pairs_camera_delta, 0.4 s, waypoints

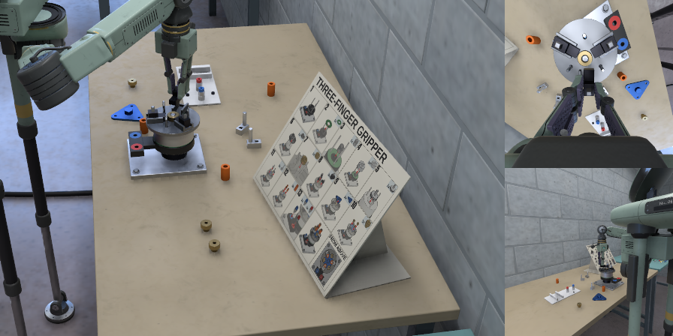R -177 -191 1929, -3 81 58, -94 -23 27, 17. Base. Camera 1139, 3 -81 -58

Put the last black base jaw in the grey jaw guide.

position x=+1 y=+3 z=+1 rotation rx=+0.0 ry=-1.0 rz=-0.9 grip=-8 | base forward=+0 left=+0 turn_left=+0.0
